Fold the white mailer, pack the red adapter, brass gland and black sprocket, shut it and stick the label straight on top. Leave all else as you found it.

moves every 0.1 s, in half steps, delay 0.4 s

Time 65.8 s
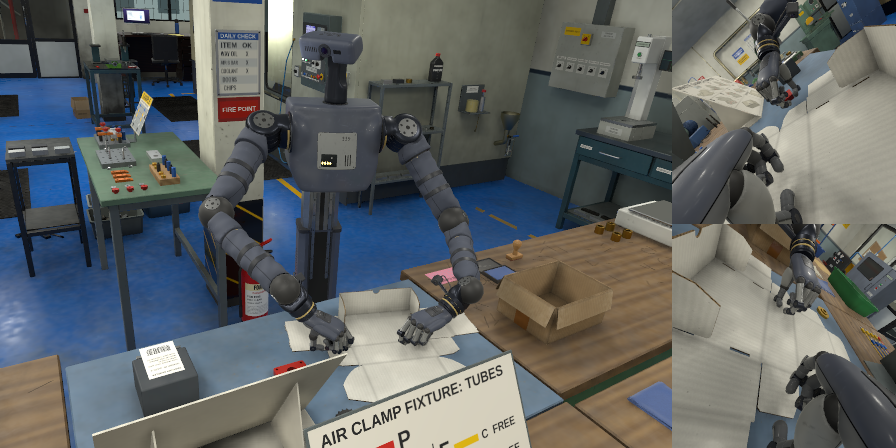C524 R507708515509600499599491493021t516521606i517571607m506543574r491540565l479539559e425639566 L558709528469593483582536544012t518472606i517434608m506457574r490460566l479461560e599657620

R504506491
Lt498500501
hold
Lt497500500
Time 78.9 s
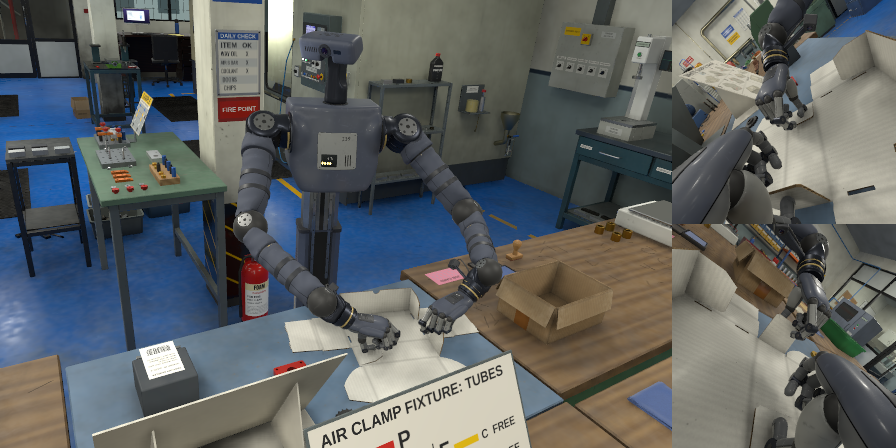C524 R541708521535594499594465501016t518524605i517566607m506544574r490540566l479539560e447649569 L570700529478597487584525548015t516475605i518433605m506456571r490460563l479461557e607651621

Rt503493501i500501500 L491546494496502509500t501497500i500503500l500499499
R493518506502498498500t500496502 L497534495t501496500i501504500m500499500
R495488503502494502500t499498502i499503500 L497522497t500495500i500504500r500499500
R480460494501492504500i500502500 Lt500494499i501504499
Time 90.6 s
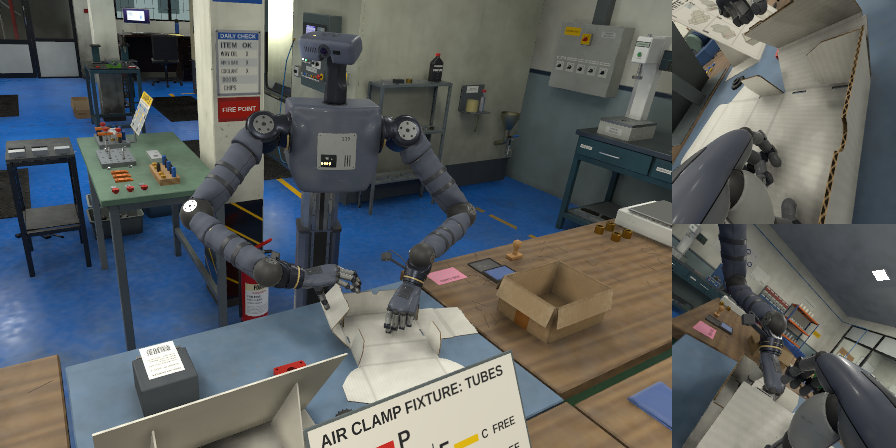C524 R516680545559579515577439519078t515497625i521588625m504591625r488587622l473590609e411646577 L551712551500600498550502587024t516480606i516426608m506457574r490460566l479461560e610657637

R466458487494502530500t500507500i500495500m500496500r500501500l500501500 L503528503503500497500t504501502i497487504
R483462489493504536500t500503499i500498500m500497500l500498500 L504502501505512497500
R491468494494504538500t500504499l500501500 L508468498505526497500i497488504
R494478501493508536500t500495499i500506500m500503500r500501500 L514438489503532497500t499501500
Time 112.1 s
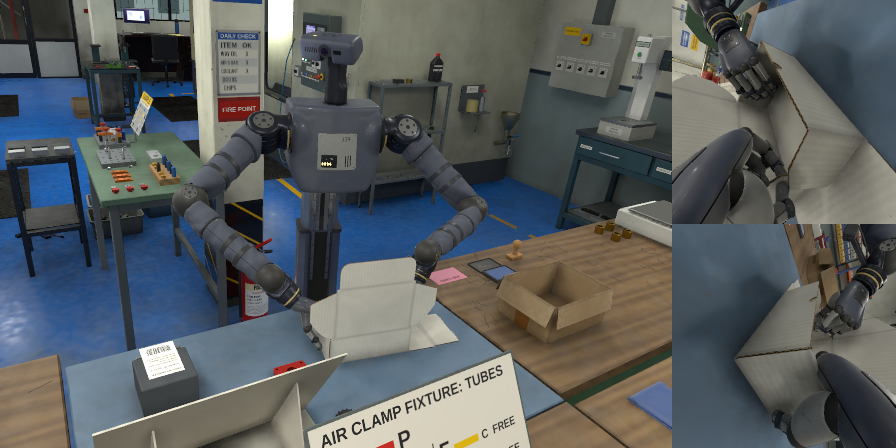C524 R501706522526583451593492535004t514539623i521557624m504558624r488559621l473560609e406632571 L553702537515591461594500535000t516461605i519448609m507455562r490457556l478459551e615646625

Rt503529486i499485494l499499500 Lt500504500i499496500
Lt501507501i499491500m500501503r500501502l500501501
Lm500501505r500503503l501503503
Lt501502501i499495499m500501511r500501505l500502505
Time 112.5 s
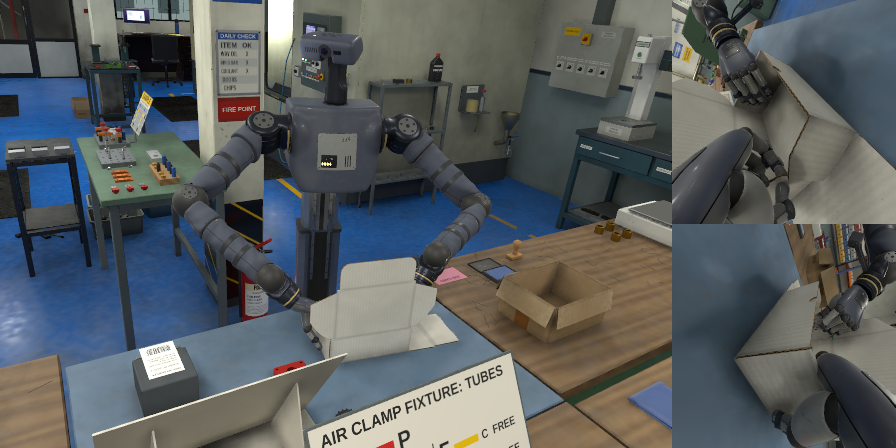C524 R501706522526583451593492535004t514539623i521557624m504558624r488559621l473560609e406632571 L554702537511593465595500531000t516463605i519446608m507455562r490457556l478459551e616644624

Lt501499501r500501503l500501503
Lm499500509r500500502l500500502
Rt501516494i499493497m500498499r500498499 L502502498t500498500i500501500m499499508r500500504l501500502
R500498500500494498500t501500500i500499500m500499500r500499500 L500496498t500498500i500501500m499499508
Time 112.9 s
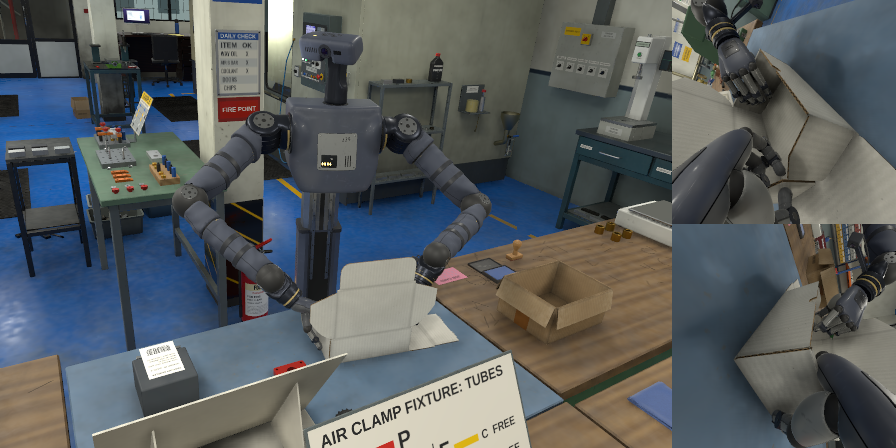C524 R501706522526583451593492536004t514538623i522557624m504558624r488559621l472560609e406632571 L554702537511593465595500531007t517470606i518438608m507457565r490459559l479461554e616644624

R500494500504494499500t500499500i500502500m500502500r500502500l500502500 L500476502503498503500t500501500i500498500m500499507
R500492502511498504500t500498500i500503500m500503500r500503500l500504500 L500444508508496507500r500500502l500500502
R504492501518500508500t500501499i500501500m500501500r500502500l500502500 L500432510512496510500t500505500i499496500m500500503
R507494503526502515500t500499499i500501500m500502500r500502500l500502500e527474472 L501448512517496511500m500502497l500500502
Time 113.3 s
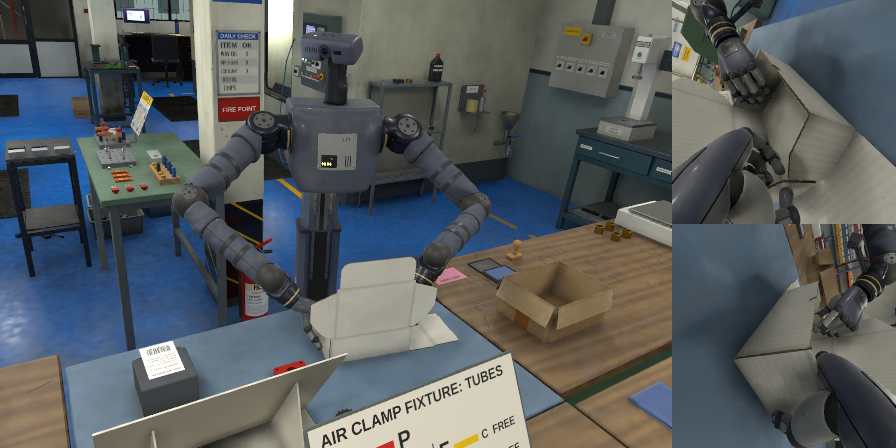C524 R501706522527583451593492537006t514537624i522557624m504558624r488558621l472560609e406633571 L554702537512593465595500531007t517468606i518438608m506456576r490459563l479461557e616644624

R507496505528504517500t500490500i500508501m500509501r500509500l500509500 L516470517517494511500t500504500i500496500r500501501
R505498505524502515500t500486500i500511500m500510501r500510500 L545486527514494509500
R504498507519502514500t501489501l500508500 L571496534514496509500t500503500i500497500m500501498
R506496507517502515500t501493501i499507500m500505501r500506500l500506500 L586502537515496511500m500499497
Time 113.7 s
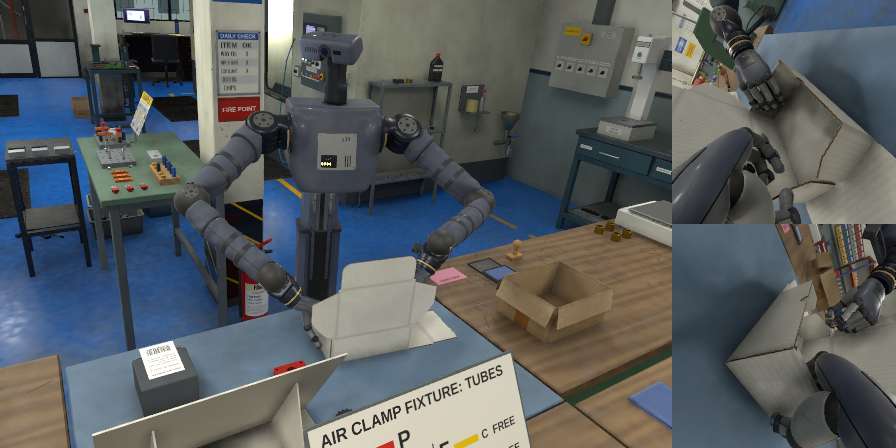C524 R502705523521590463593493536010t514535623i522560625m504560624r488561621l472563609e410630568 L554691540507596473594503534012t517472606i517434608m506456581r490459565l479461559e619640623

R506500507517500513500t501494501i499507501m500506501r500506500l500507500e529484482 L593512535515496511500t499503500i499498500
R505502505515500513500m500505500 L595524533514496509500
R505502503515502513500t500494500i500506500m500506500r500506500l500506500 L587536526514496507500t499503500i499497500
R505502505517502513500 L574548521514496509500
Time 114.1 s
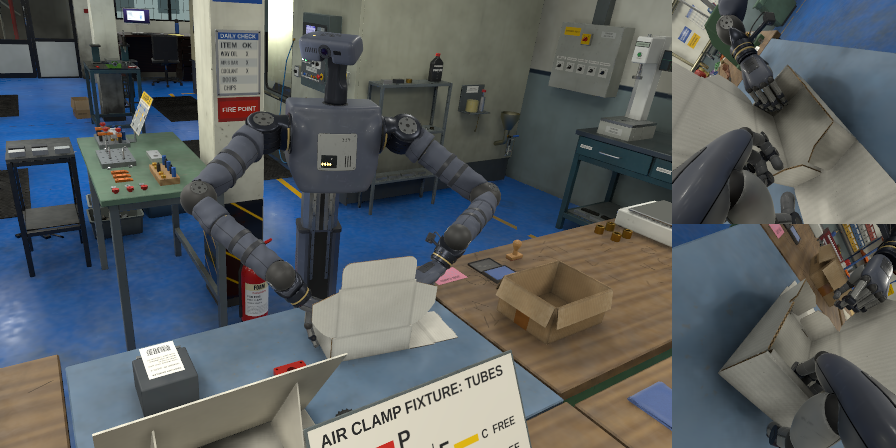C524 R502705524510597477594498534033t515522624i522571625m504570625r488571621l472573609e415626563 L567689547500599484592506538016t517475606i517431608m506458576r490460566l479461560e625636632

R505502505517502513500t500494500i500505500m500506500r500505500l500505500 L550562516512496508500
R505502503515500513500t500496500 L522574508e486522493
R502502502512500510500 L504564501
R502502502r500501500 L498532500
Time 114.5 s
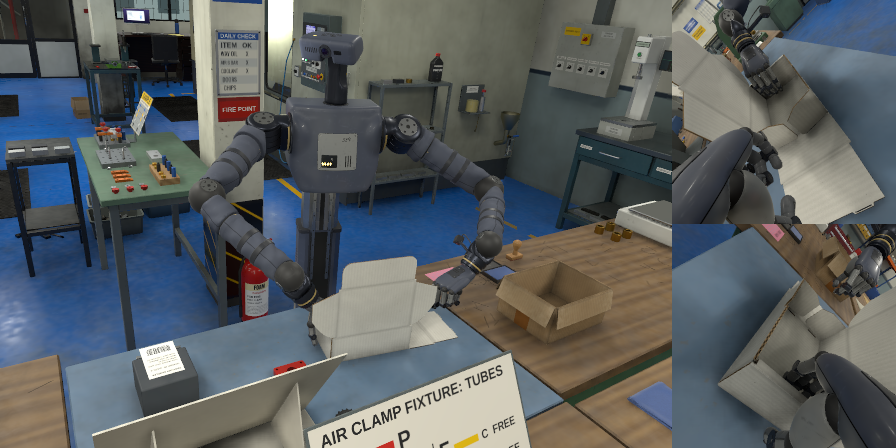C524 R503705526500599490594503533047t515516624i521578625m504577625r488578621l472580609e422624560 L586697553493600494591509542021t516478606i517428608m506456575r490460566l479461560e628635639

hold
L498498500
hold
hold
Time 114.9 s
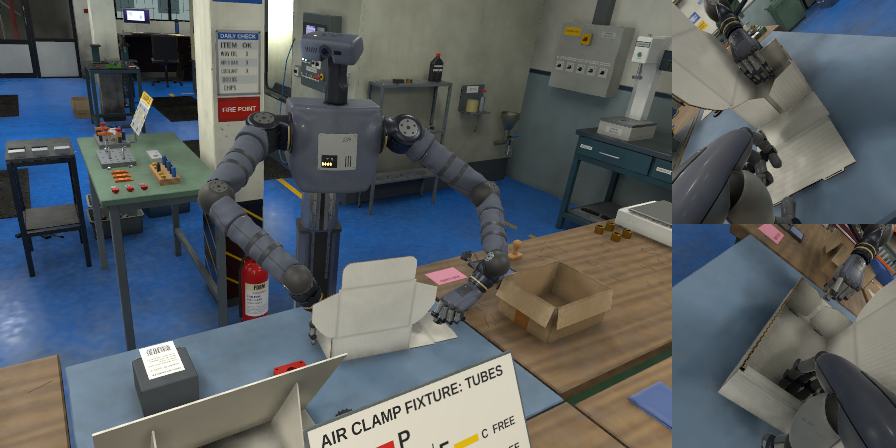C524 R504706527494600498594507533054t515512624i521581626m504581625r488581621l472583609e427624559 L589709554492600497590509543022t516479606i516427608m506456575r490460566l479461560e625639637

hold
R497498503 L498498502
L497496505
R497498503
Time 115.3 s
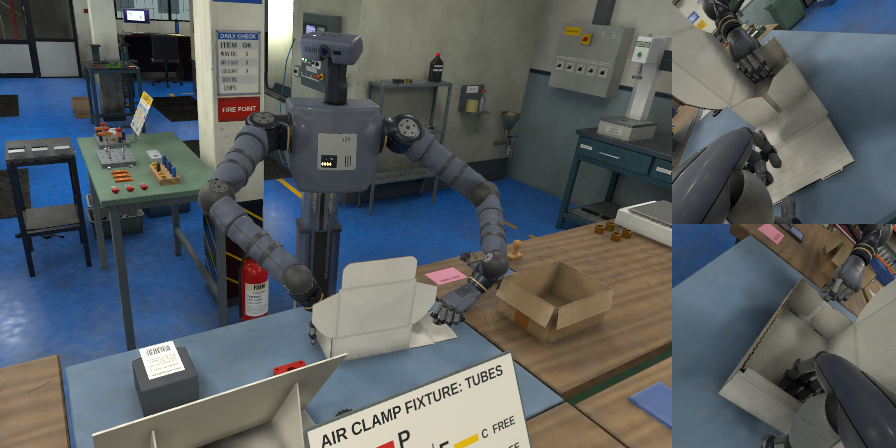C524 R504706527494600498594507533054t515512624i521581626m504582625r488581621l472583609e427624559 L589709554492600497590509543022t516479606i516427608m506456575r490460566l479461560e625639637

hold
hold
hold
R505510503500498500500 L500500510500498500500
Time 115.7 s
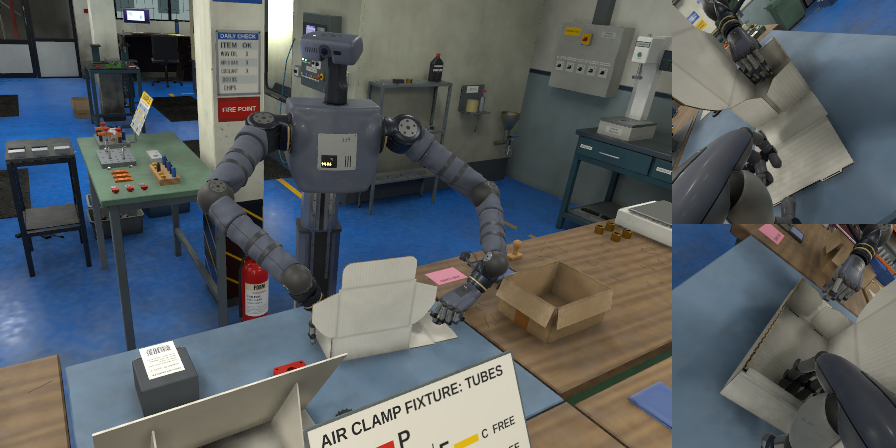C524 R503706527494600498594507533054t515512624i521581626m504582625r488581621l472583609e426624559 L588708555492600496590509543022t516479606i516427608m506456575r490460566l479461560e625639638

R508522507500496500500 L500502520500496500500
R506524507 L501506516
R499528504i500504500 L499512504
R497530503 L493518495
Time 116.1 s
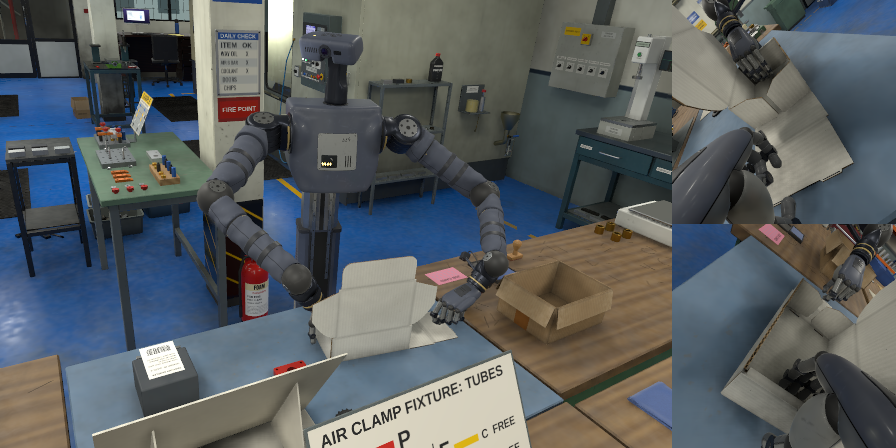C524 R503707528494600498594507534054t515512624i521581626m504582625r488581621l472583609e427624559 L588708555492600497590509543022t516479606i516427608m506456575r490460566l479461560e626638639

Ri500508501m500503501 L488520490
Ri500510501 L488514490
R494528501499500506500i500511502m500504502 L492506493
Ri501512502m500505502 L491502494
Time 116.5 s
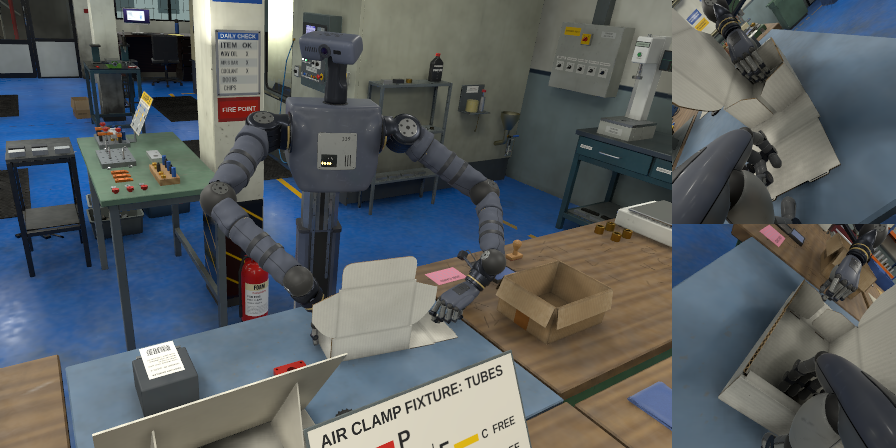C524 R505707528496600498594504535050t515512624i521575624m504579624r488581621l472583609e428626559 L588710558492600496589509544022t516479606i516427608m506456575r490460566l479461560e626639640

Ri501513502 L488502492
Ri501514501m500505502 L488502490
Ri501515501 L488502490
Rm499505502 L486502491
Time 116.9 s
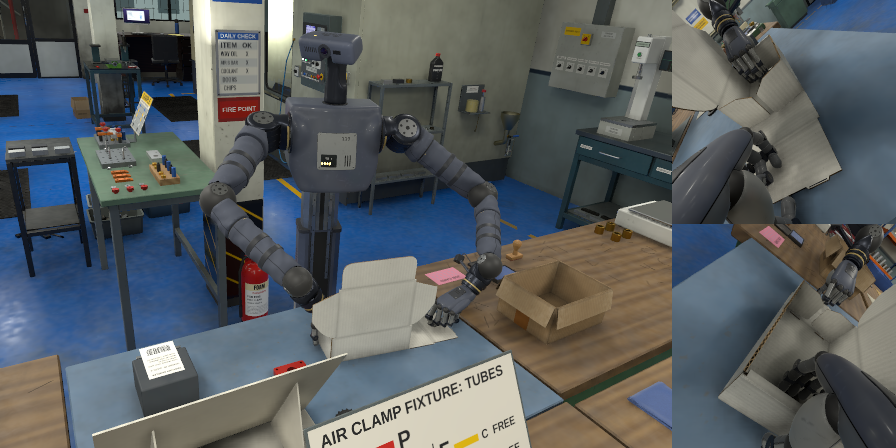C524 R505707528496600498594504534050t515512624i521576625m504579625r488581621l472583609e428626559 L585712557492600496589509544022t516479606i516427608m506456575r490460566l479461560e625640639

Ri500516501m499506502 L486502491t500498499
Ri500518500 Lt500497499
Ri500519500 Lt500495498
Ri501520500m499507502
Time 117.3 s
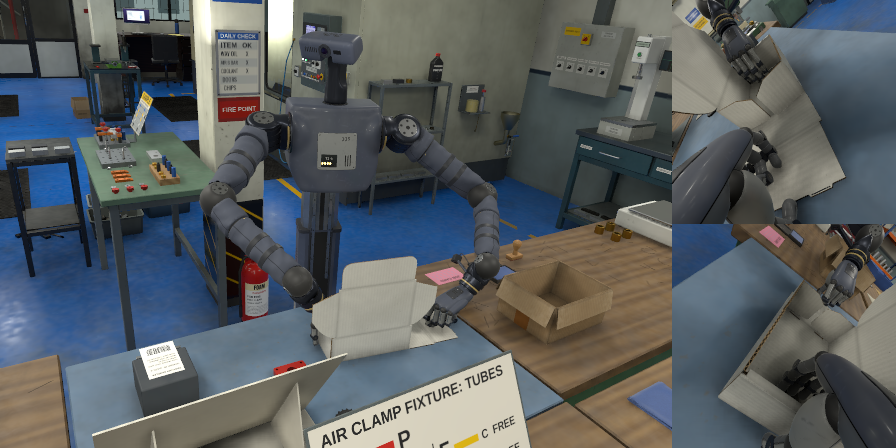C524 R505707528496600498594504534051t515512624i521576625m504580625r488581621l472583609e428626559 L584712556493600496589508544024t517481607i516427608m506456575r490460566l479461560e624641638

Ri501520500 Lt500493497
Ri501521499
Ri501522499 Lt500492497
Rm499507501 L488502492
L488498492t500491497
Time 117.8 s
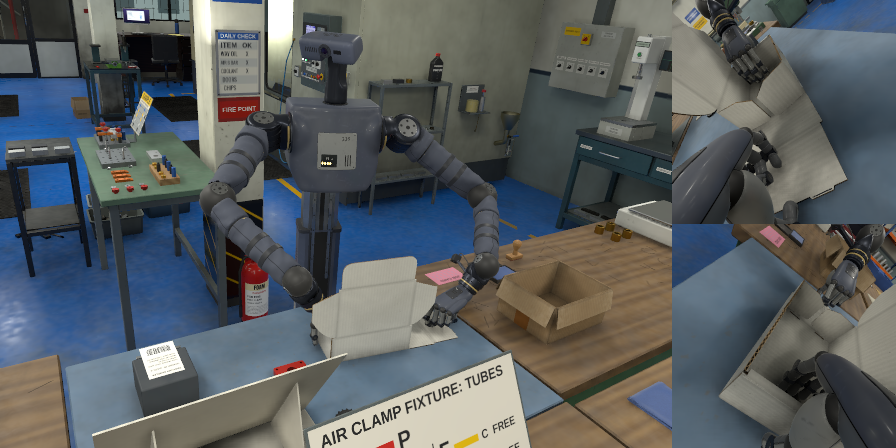C524 R504707528496600498594504535052t515512624i521577625m504581625r488581621l472583609e427626559 L584712556493600496589508544026t517482607i516427608m506456575r490460566l479461560e624641638

L488492492t500490496
L488484490
Ri500514500 L486480491t500489495
L481476490t500490495
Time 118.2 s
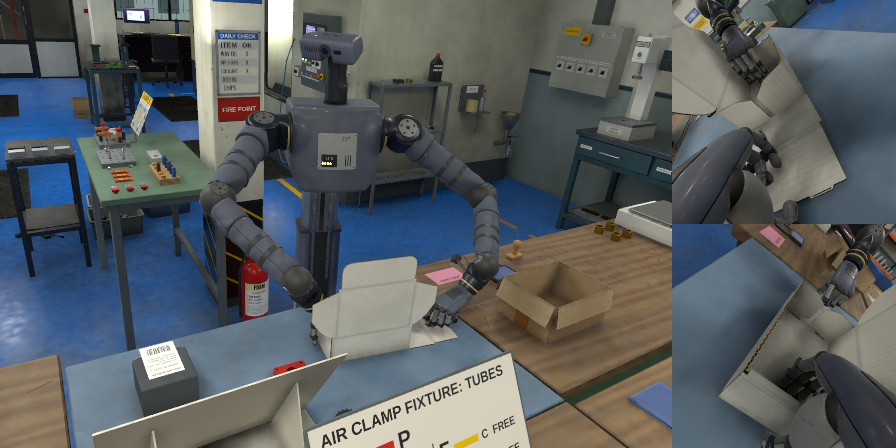C524 R504707528496600498594504535055t515512624i521584625m504581625r488581621l472583609e427626559 L584712556493600496589508544025t516482607i516427608m506456575r490460566l479461560e624641638

Ri500513500 L477474487t501490496
L472472485t501491496
Rm500504501 L468472484
Ri500513499 L464476483
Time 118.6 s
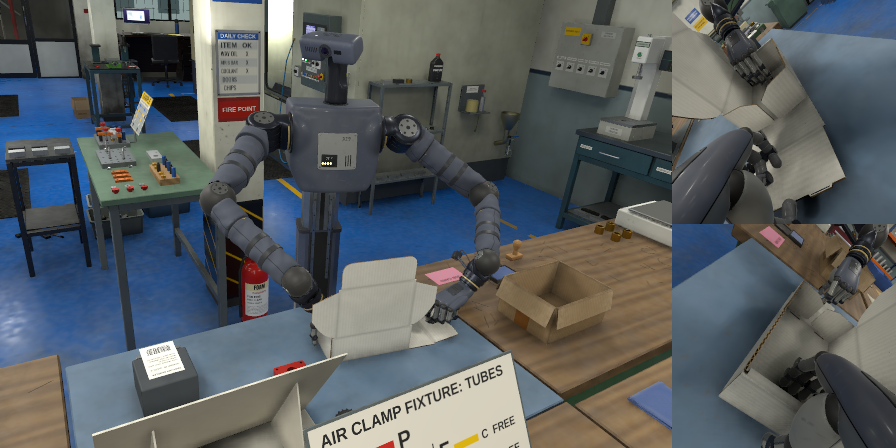C524 R504707528496600498594504535056t515512624i521583626m503583625r488581621l472583609e427626559 L584708556493600496589508544023t516480607i516427608m506456575r490460566l479461560e625639639

Rm500503501 L460482484
L457488482
Rm501502501 L457494481t499494499
Ri500512500 L459500480t499496501e491502477
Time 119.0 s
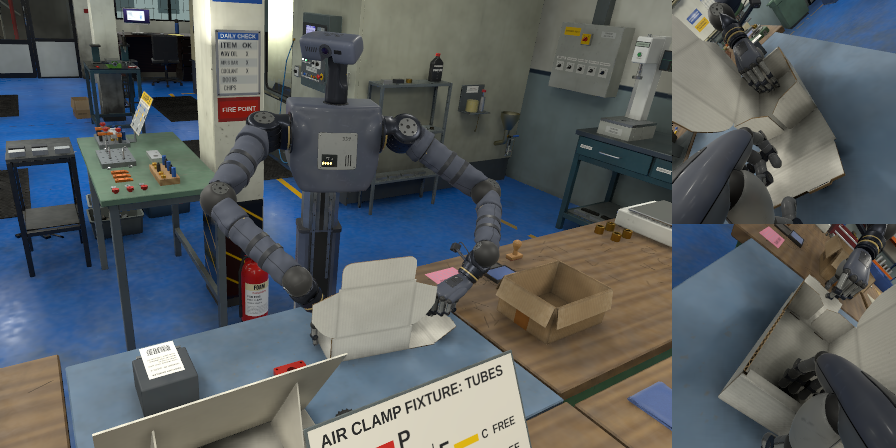C524 R505707528497600498594504535056t515512624i521583626m503584625r488581621l472583609e427626559 L581700555493600496589508545022t518478605i516427608m506456575r490460566l479461560e626637638

Rm501501502 L466502483501502504500t499498502
Ri500511500m501500502 L499496494495500513500t499501503
Ri500510500m501499502 L534488507489500525500t498503504
R499530504m501498501 L559490520486500532500t499504504
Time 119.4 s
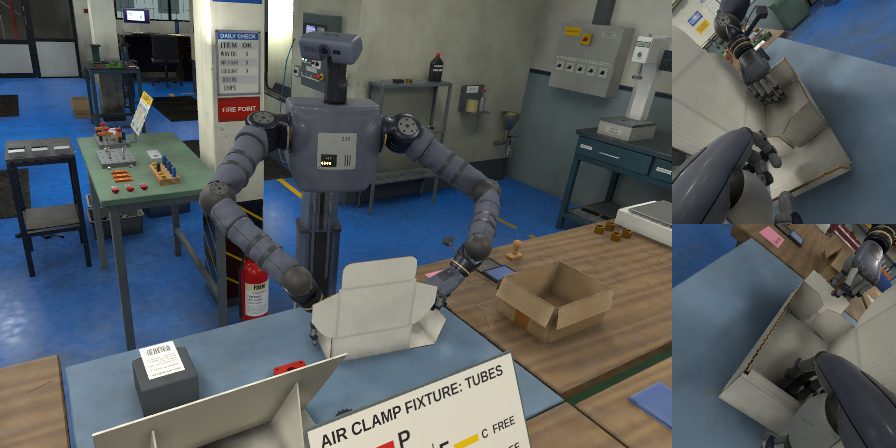C524 R504707528497600498594504534057t515512624i521584625m503584625r488581621l472583609e427626559 L572695552493600496589509544015t517472602i516427608m506456575r490460566l479461560e625636634

Ri499509499 L567500525485500534500t500505502
Ri499508499m500498501 L563514526483500534500
L554522521484500532500t501503499
L531518510492500518500
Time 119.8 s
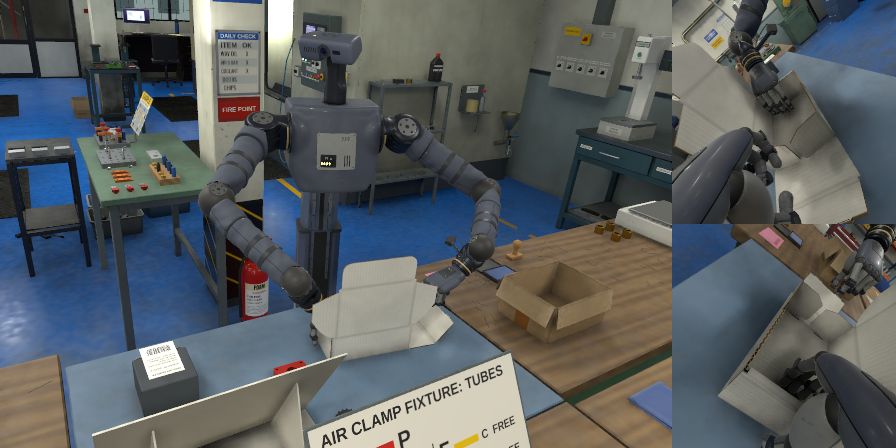C524 R505707528497600498594503535057t515512624i522584626m504583626r488581621l472583609e427626559 L576693553478597489587525543017t516474606i516427608m506456575r490460566l479461560e627637641

Ri500508500 L510510500497500507500
R492528502
hold
Ri500507501m501499502
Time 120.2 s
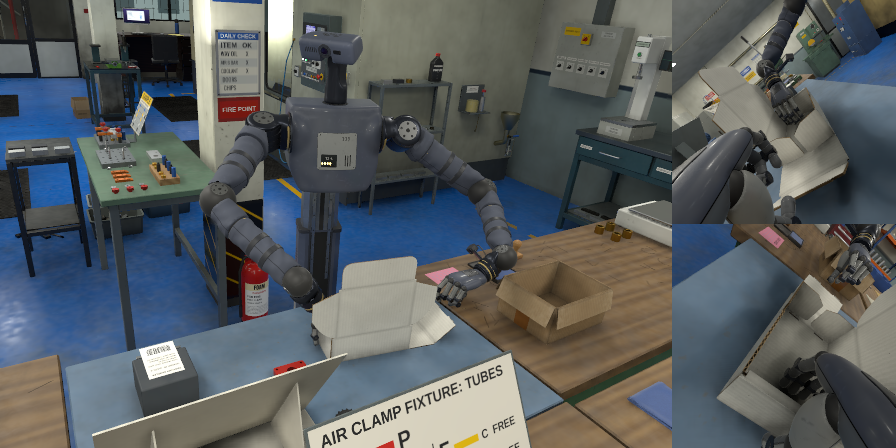C524 R505707528497600498594504535055t515512624i521583625m504582625r488581621l472583609e427626559 L586695558458588479579547539021t517478606i516427608m506456575r490460566l479461560e626641649

Ri500506501
L501504496
L501506494502500500500
Ri499506500
Ri499505500m500499501
hold
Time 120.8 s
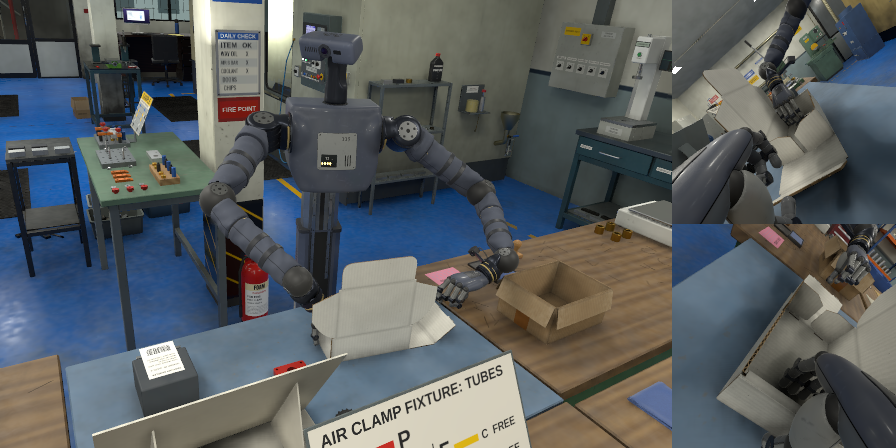C524 R505707528497600498594504535055t515512624i521583626m504582626r488581621l472583609e427626559 L586695558458588479579547539021t517478606i516427608m506456575r490460566l479461560e626642649

hold
Ri500504500 Lt500501502i500499502
R492530502 Lt501505509i500493510m500499511r500501505l500500501
Lt501516516i501480516m498488532r499499524l501502514
Rm501500501 Lt501527515i503474513m498459547r496472550l499490538
Ri500503500 Lt498528508i504479506m498446539r496443550l494458547
Li504490501m500455518r498441530l492436528
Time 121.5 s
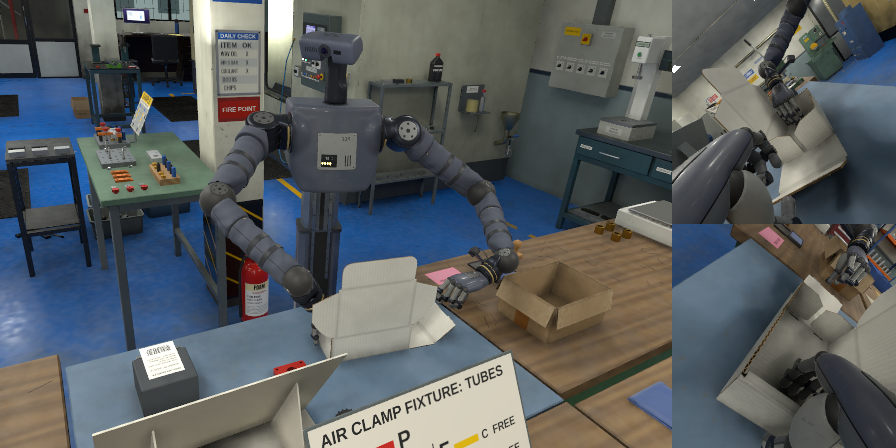C524 R505707528497600498594503535055t515512624i521583626m504581626r488581621l472583609e427626559 L586696558458588479579547539023t517479607i516426609m506456575r490460566l479461560e626642648

Lt498508499i502497500m500473503r501464508l494448506
Rm500500501 Li501497499m500487499r501484498l499475495
Ri499502500 Lr500490498l501492497
Li500500501m500499499r500495498l500497498
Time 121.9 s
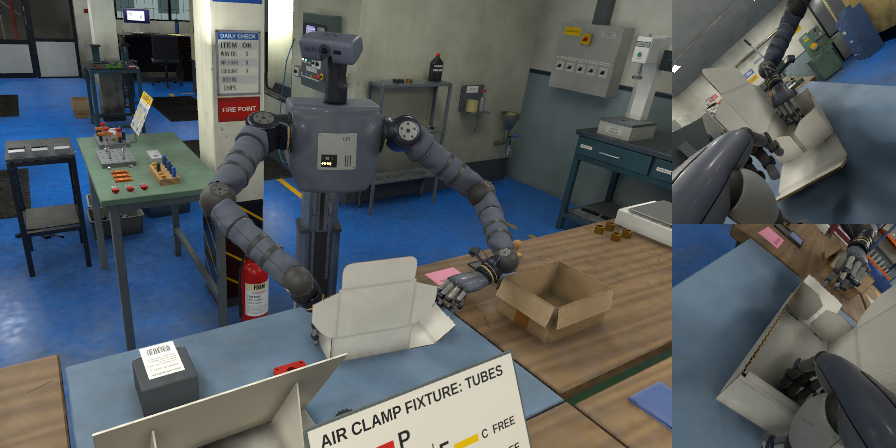C524 R505707528497600498594503535055t515512624i521583625m504581625r488581621l472583609e427626559 L586696558458588479579547539093t516510624i520397625m504407626r486412624l474425610e626642648

L484500493497500507500t500497501i500503501m500501500r500499499
L460496486493500516500t500493502i500507502m500503500r500504500l499500500
Ri499501501 L447504483493500516500t500496501i500503501m500504500
L449520480494500511500t500494501i500505501r500505500l500501500e479528486
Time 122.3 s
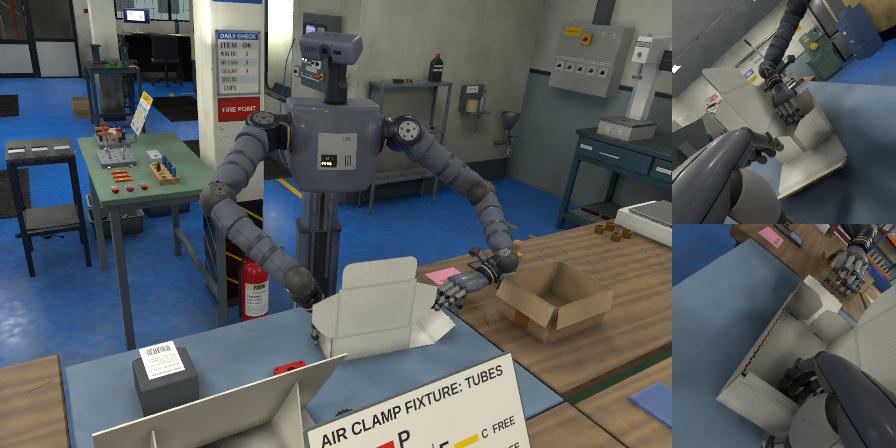C524 R505707528497600498594503534055t515512624i521583625m504581625r488581621l472583609e427626559 L586696558458588479579547539096t515512623i521395624m504394625r487395622l473399604e626642648

L455530481t500487502i500509501m500505500
Ri500501501m501501501 L461526480t499497501i500501500m500501500r500506500l500502501
L464510483500500502500t500495501i500501500m500502500r500504500
L466492485t500497500i500499500
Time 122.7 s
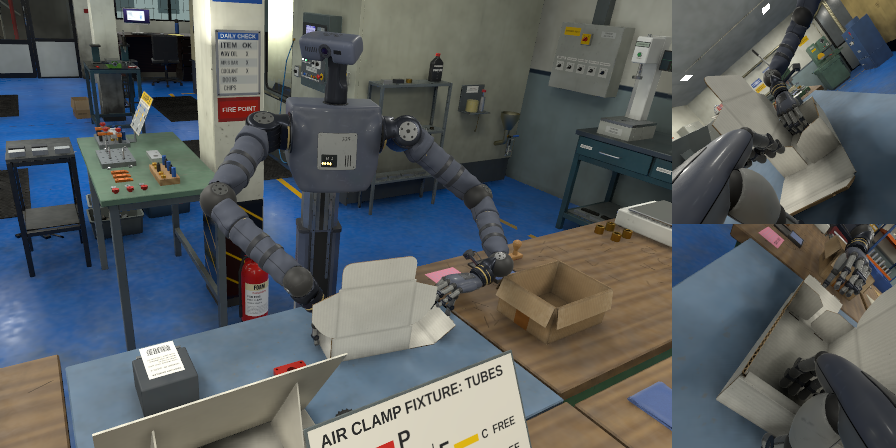C524 R505707528497600498594503535055t515512624i521582625m504581625r488581621l472583609e427626559 L577696556450583475574556537093t516507625i521400626m504398625r487398622l472401605e622647647

L471474488498502502500t500496500m500502500r500502500l499500500
Ri499500500 L475460489
L477454489499504504500t500495500i500501500m500502500r500502500l500501500
L475456489497506507500t501493501i500502500
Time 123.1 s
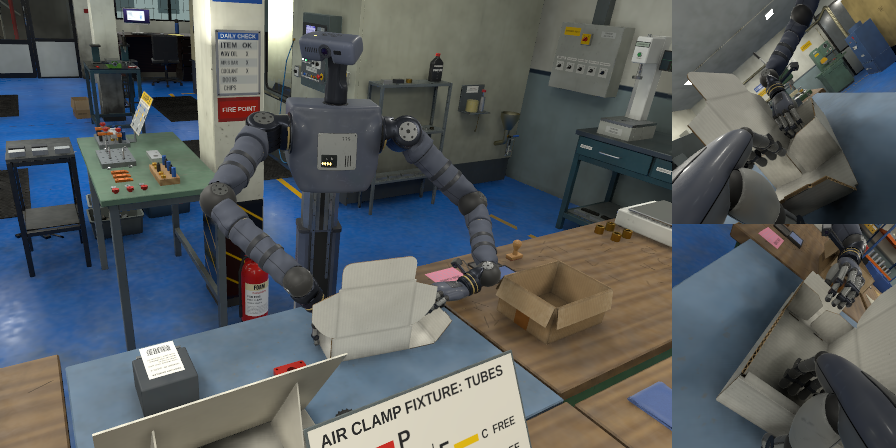C524 R505707528497600498594503535055t515512624i521582626m504581625r488581621l472583609e427626559 L569699552448582475573558537083t515500626i521404626m504401625r488404622l473405607e619650644

Ri500500501m501502501 L471458488497508505500t501495501i500501500e503490483
L462462484498508502500t501495501r500501500l500498499
L451466480500508502500m500501500r500501500
L440472476500508502500l499497499
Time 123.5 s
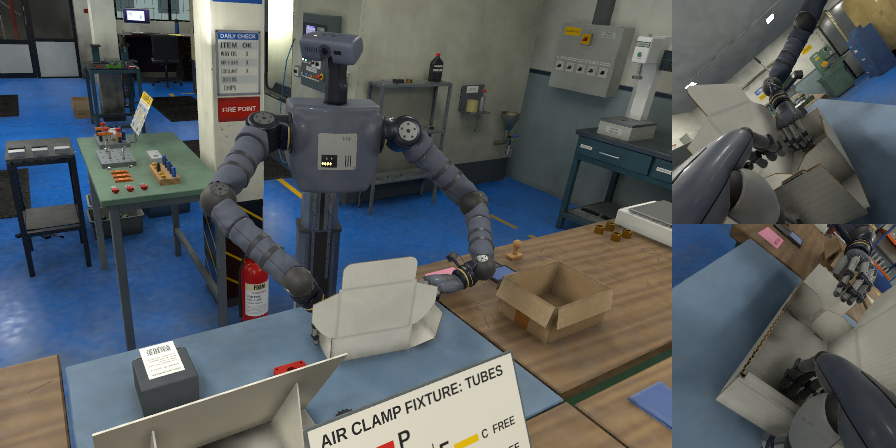C524 R505707528497600498594503534054t515512624i521582625m504580625r488581621l472583609e427626559 L563689551445580475573560533082t514501625i521406626m504403625r488406621l473408608e620649643

L431482472502506500500t500495500i500501500
Ri500499500 L426496469503502495500t500495500
Rm500502500 L464490483504500491500t501495500i500502500m500501500e500486473
L526468505505500487500t501495500i500503500m500503500r500502500l500501500e533458501
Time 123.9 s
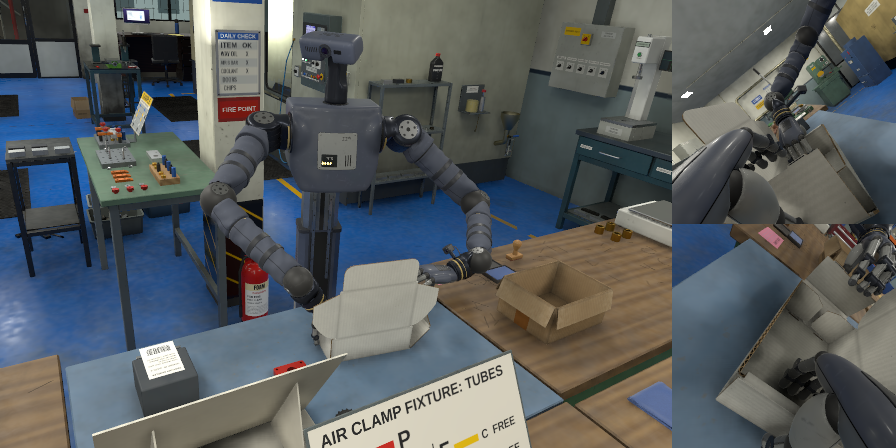C524 R505707528497600498594503534055t515512624i521582626m505581625r488581621l472583609e428626559 L555682548443579477574561529080t515500626i521406626m504404625r488407621l473410609e618648637

Rm499502501 L554440515505498487500t501493500i500504500e548444516
Rt500501500 L548424512506496489500t500493500i500504500m500504500r500503500e544442515
Ri500498501 L545440511506494489500t500496499m500503500r500503500l499500500
L558474512506494489500t500495499i500504499m500504500r500504500l499500500
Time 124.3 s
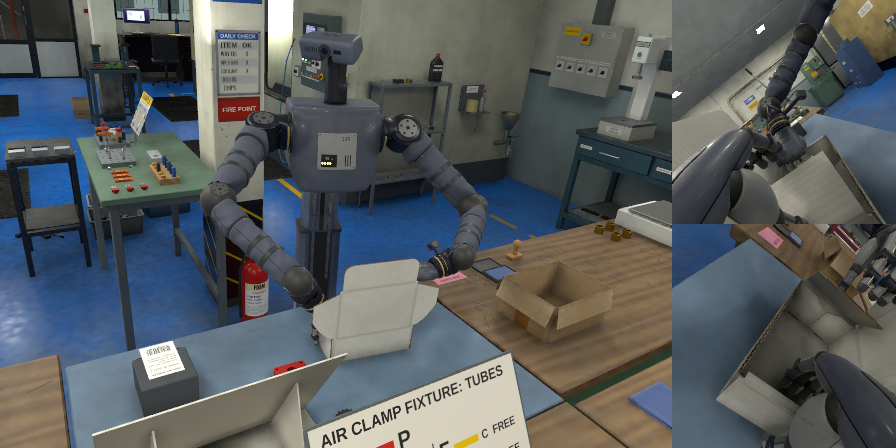C524 R505707528497600498594503534055t515512624i521582625m505581625r488581621l472583609e428626559 L545678545448583481578556529073t515495626i521408626m504404625r488407621l472407608e619644631

Rm500503501 L578496518504494489500t500494499i500505499m500505500r500505500l499501500
L597504524504496491500t500501499i500498499
Ri500497501 L594522529506496491500t500501500i500504500m500505500r500505500l500500499
L578546530506494491500t500501500i500505500m500505500r500505500l500499499e517478543
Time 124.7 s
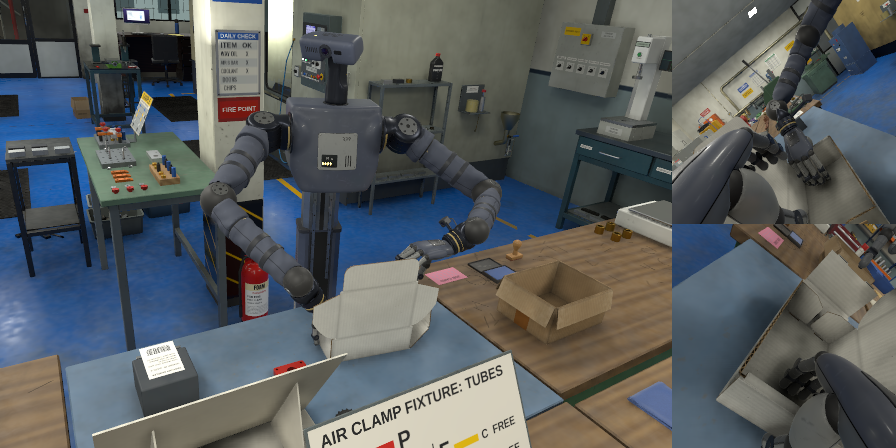C524 R505707528497600498594503534054t515512624i521582625m504581625r488581621l472583609e428626559 L557665549457588482582547534062t515487625i521412626m504409625r488411621l473412610e628633636

L559572528504494491500i500505500m500505500r500505500l499503498e509490535
L546592525504496491500t500498500i500505500m500505500r500505500l499503498
Rt500499500i501497500 L524604515505498493500m500505500r500503500
Rm499502501 L498608500t500496500m500501500
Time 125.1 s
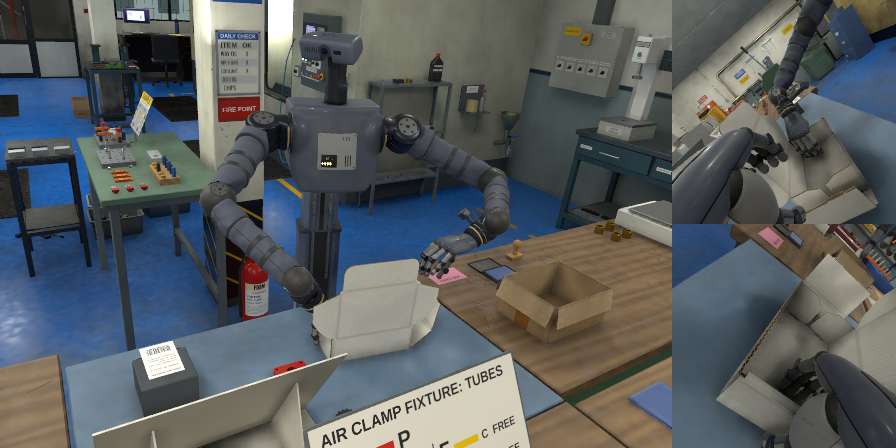C524 R505707528497600498594503534054t515513624i521582626m504581625r488581621l472583609e427626559 L576668555464592484583540538056t515486624i521416626m504414625r488416621l473417611e633628647

L472598485500500502500t500488498i500506499m500503499
L450576478497500505500t500501500i500501500m500501500
Rm499503501 L441538474494500509500t500503500i501499500m500502500e475538477
Rt500501500 L441496474490502521500
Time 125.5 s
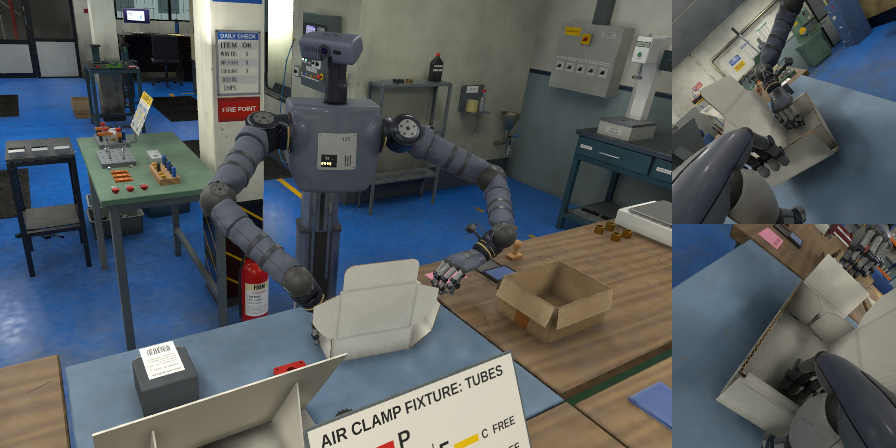C524 R505707528497600498594503534054t515512624i521581625m504581625r488581621l472583609e428626559 L584691561469594485584534542047t515484625i520422626m504421625r488422621l473420609e630633649

L443474473487504527500
L439474474486506532500
L441474472486508530500m500499501
L443472473489506527500t500501500m500498501l500499500
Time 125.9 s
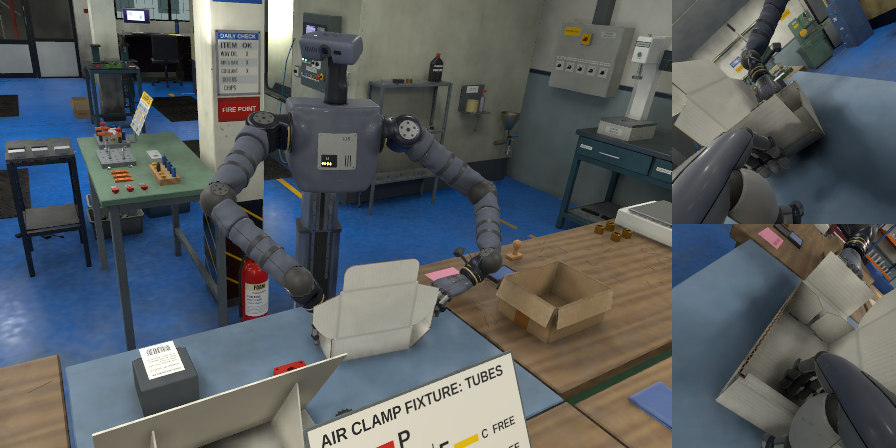C524 R505707528497600498594503534055t515512624i521581625m504581625r488581621l472583609e428626559 L573700556463591482582541540044t515482624i521423625m504423625r488422621l472420609e624643645

L447476472492504520500t500502500i500497500r500499500l500498500
L446488475496504511500t500501500i500495500m500499500r500501500l500500501e478516474
L455502479502504500500t500504500i499492500m500495500r500496500l500497500e488502474
L470508484506502489500t500501500i500499500m500497500r500499500l500499500
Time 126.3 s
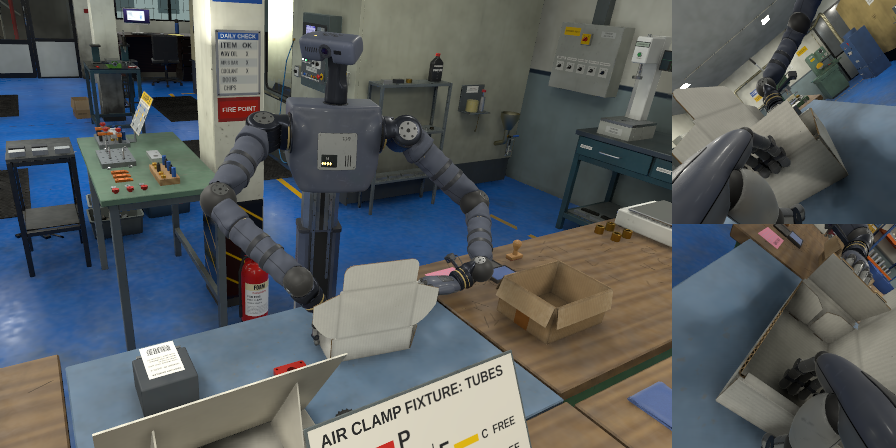C524 R506707528497600498594503534054t515512624i521581625m504581625r488581621l472583609e427626559 L560693551443578475572562531045t515483624i521424625m504422625r488422621l472420609e617651641

Ri501497500 L479512488510502478500t500504500i500497500m500493500r500496500l500496500
L483516489512502469500t500499500i500501500m500498500r500501500l500499500
L490520490513502465500t500499500i500501500m500501500l500501500
L492522491515502464500t500496500m500501500r500504500l500504500
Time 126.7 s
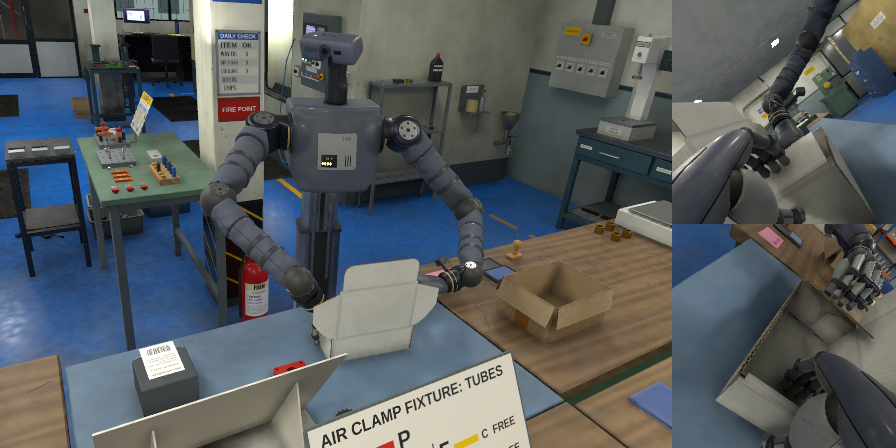C524 R505707528497600498594503534055t515512624i521582625m504582625r488581621l472583609e428626559 L549690547440576476571565528052t515486624i521418625m504420625r488420622l472418609e614652636

L494522493512502469500t500492500i500504500m500502500l500504500
L497520495509500476500
L499520496508500480500t500493499i500504500m500502500r500502500l500503500
Ri502497501 L501518496504500483500t501494499i500504500m500502500r500503500l500503500
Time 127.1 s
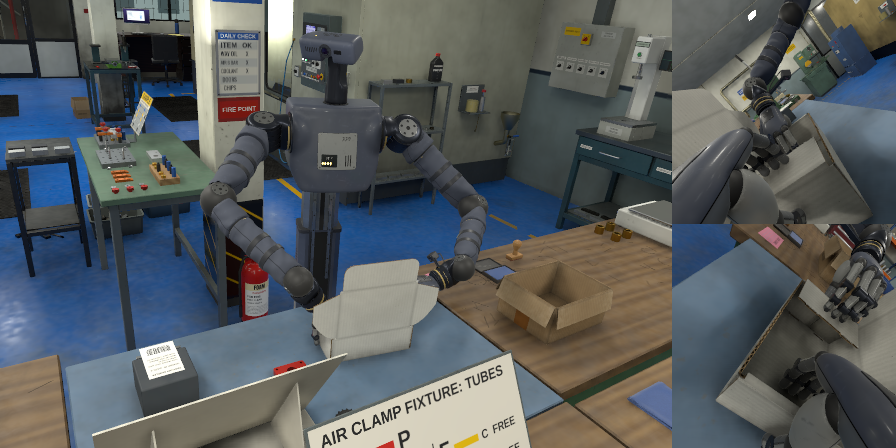C524 R506707528497600498594503534054t515512624i521581625m504581625r488581621l472583609e428626559 L548694546457589484583546531053t515486624i521419625m504418625r488420622l472417609e617646629

L505514493499500484500i500504500m500503500r500503500l500503500
L512512487491500486500t500496500i500504500r500503500l500503500e507486494
L515512485486500484500i500504500m500502500
L513510483483500485500t499496500i500504500m500502500r500502500l500502500
